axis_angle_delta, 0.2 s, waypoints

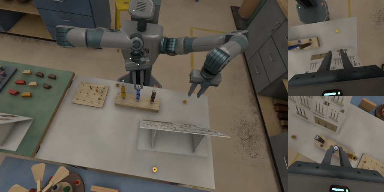R 487 53 1017, 36 13 -92, 35 -94 0, 26. L 525 359 1085, 0 0 -100, -1 100 0, 36. Base. Camera 998 110 1756, -52 -2 -85, -15 99 7

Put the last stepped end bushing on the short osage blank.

right position: -3.7 -2.6 1.0
left position: 0.0 -0.1 0.1; rotation: 0.42 -0.83 -0.36 0.2
base: 0.0 0.0 0.0
